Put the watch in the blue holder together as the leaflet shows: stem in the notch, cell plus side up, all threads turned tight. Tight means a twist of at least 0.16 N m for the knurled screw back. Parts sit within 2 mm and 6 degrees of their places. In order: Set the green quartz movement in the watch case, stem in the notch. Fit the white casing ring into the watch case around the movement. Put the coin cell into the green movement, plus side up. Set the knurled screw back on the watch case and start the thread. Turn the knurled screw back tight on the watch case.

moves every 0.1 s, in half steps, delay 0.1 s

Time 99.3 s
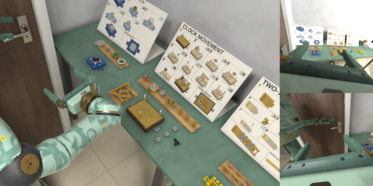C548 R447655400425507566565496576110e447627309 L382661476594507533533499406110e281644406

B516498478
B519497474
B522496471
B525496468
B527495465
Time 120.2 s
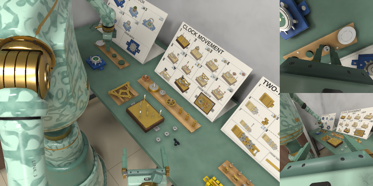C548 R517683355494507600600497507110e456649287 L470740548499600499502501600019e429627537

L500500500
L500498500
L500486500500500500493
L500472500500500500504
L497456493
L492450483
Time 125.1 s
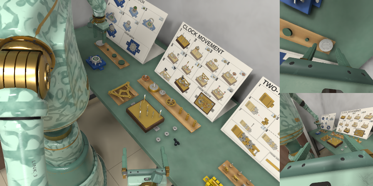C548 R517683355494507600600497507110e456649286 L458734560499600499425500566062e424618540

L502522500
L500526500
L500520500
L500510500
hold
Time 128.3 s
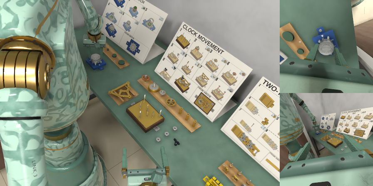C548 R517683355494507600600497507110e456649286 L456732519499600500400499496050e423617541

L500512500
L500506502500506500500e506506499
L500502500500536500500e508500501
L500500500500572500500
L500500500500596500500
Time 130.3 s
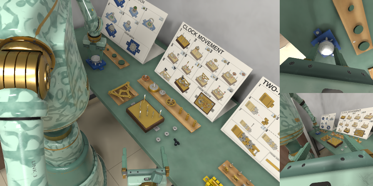C548 R517683355494507600600497507110e456649286 L456734519499600500597501474050e426617541

L500500498500614502500
L500500498500614500500
L500500498498616500500
L500500498500614500500
L500500498500602500500
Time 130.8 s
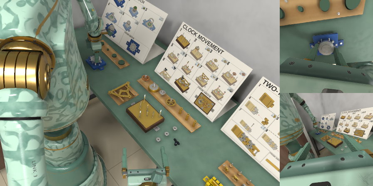C548 R517683355494507600600497507110e456649286 L456734519498600500520500402050e427617541

L500500498498586500500
L500500500498550500500
L500500500500516500510
L500500500500502502507
hold
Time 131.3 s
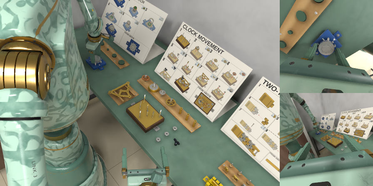C548 R517683355494507600600497507110e456649286 L456734519499600500469500405058e427617541

L500500500
L500500500500494498500
L500500500500462498500
L500500500500428500500
L498500500500404500500
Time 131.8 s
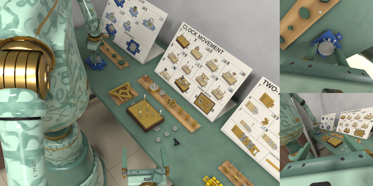C548 R517683355494507600600497507110e456649286 L456735519499600500489500401057e427617541

L500498500500390500500
L498498500500386500500
L500500502500384500500
L500500500500384500500e504498501
L500500500502386500500
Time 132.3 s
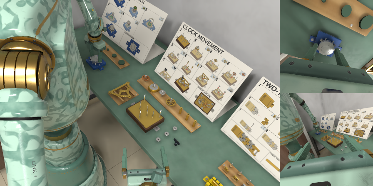C548 R517683355494507600600497507110e456649286 L456735519499600499581500442057e426617541

L500500500502386500500
L496500499500386500500
L498498500500386498500
L500498500502384498500
L500500500500384500500
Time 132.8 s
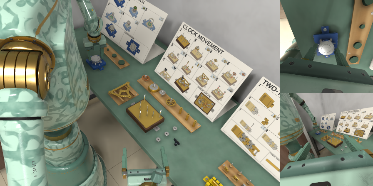C548 R517683355494507600600497507110e456649286 L456734519499600499589501545057e426617541

L500500500500384500500
L500500500500386500500
L500500498500388500500
L498500500500398500500
L498500500500414500500
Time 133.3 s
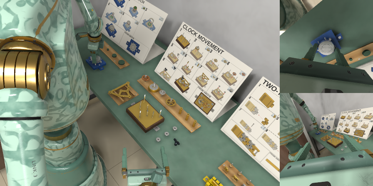C548 R517683355494507600600497507110e456649286 L456735519499600500501500600057e425618540

L500500500500450500500
L500498500500482500485
hold
hold
hold
L500500500500508500500
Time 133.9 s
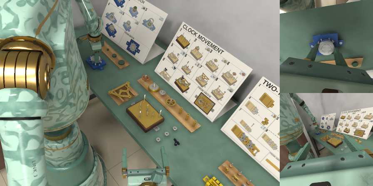C548 R517683355494507600600497507110e456649286 L456735519499600500470500595050e424618540

L500500500500538500500
L500500500500572500500
L500500500500596500500
L500500500500608500500
L500500500500614500500
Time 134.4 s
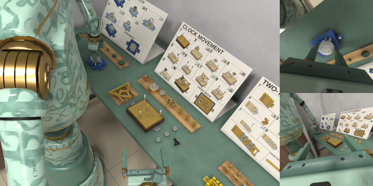C548 R517683355494507600600497507110e456649286 L456735519499600500518501598050e425618540

L500500500500616500500
L500500500500616500500
L500500500500614502500
L500500500500616502500
L502500500500616502500
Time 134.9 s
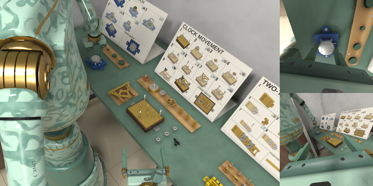C548 R517683355494507600600497507110e456649286 L456735519499600500596501529050e426618541

L502500500500614502500
L502500500500614500500
L502500500500616500500
L502500500500616500500
L502500500500614500500
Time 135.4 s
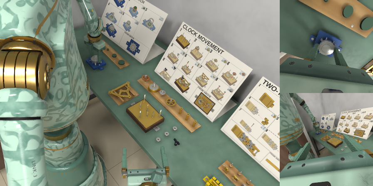C548 R517683355494507600600497507110e456649286 L456735519499600499569500427050e427617541

L502500500500614500500
L502500500500604500500
L502500498500586500500
L502500498500550500500
hold
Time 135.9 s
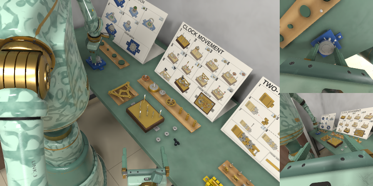C548 R517683355494507600600497507110e456649286 L456735519498600500477499403050e427617541

L502500498500502500500
hold
hold
L502500498500498500510
L502500498500498500507
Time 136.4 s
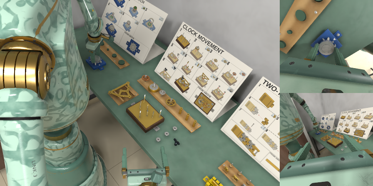C548 R517683355494507600600497507110e456649286 L456735519498600500469499405050e428617541

hold
hold
L500498500500494500500
L500498500500466498500
L500500500500432498500
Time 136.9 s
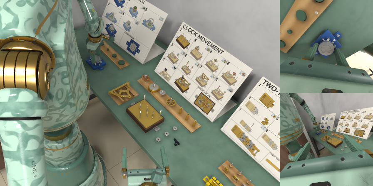C548 R517683355494507600600497507110e456649286 L456735519498600500475499403057e428617541

L498500500500408500500
L498500502500396500500
L500500502500390500500
L500500500500390500500
L498500500500390500500
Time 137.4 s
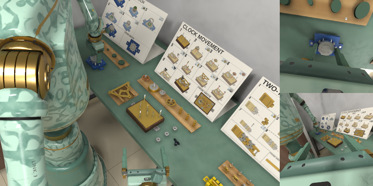C548 R517683355494507600600497507110e456649286 L456735519498600499563500422057e427618541

L500498500502390498500e502498500
L500498500502390500500
L500500500500390500500
L498500500500390500500
L498500500500390500500
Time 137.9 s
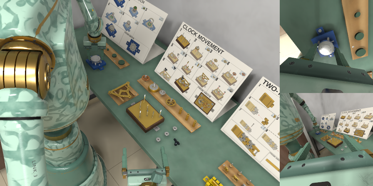C548 R517683355494507600600497507110e456649286 L456735519499600499599501516057e426618541

L500500500500390500500
L500500500500390500500
L500500500502390500500
L500500500502390498500
L498498498500390498500
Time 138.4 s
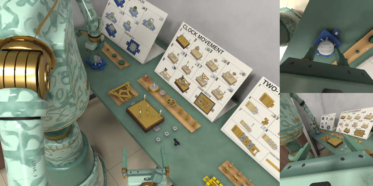C548 R517683355494507600600497507110e456649286 L456735519499600500535501594057e425618540

L498498498500390500500
L500500500500400500500
L500500500500418500500
L500500500500452500500
L498500500500484500485
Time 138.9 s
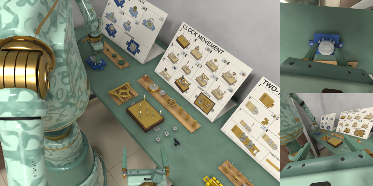C548 R517683355494507600600497507110e456649286 L456735519499600500449499586057e424619540

hold
hold
hold
L500498500500508500500
L500498500500536500500
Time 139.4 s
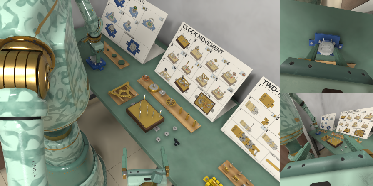C548 R517683355494507600600497507110e456649286 L456735519499600500447499585050e424619540

L500498500500568500500
L500498500500592500500
L500498500498604500500
L500498500498610500500
L500498500500610500500
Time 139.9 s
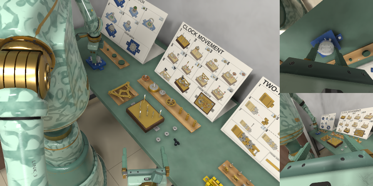C548 R517683355494507600600497507110e456649286 L456735519499600500521500598050e424618540

L500500500500610502500
L502500500500610502500
L502500500500610500500
L502500500498610500500
L502500500498610502500
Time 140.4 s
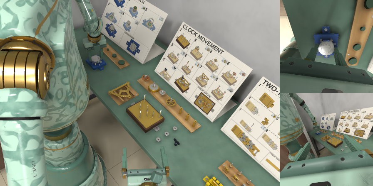C548 R517683355494507600600497507110e456649286 L456735519499600500595501530050e425618540

L502500500500610502500
L502500500502612500500
L502500500500610500500
L502500500500610500500
L502500498500610500500
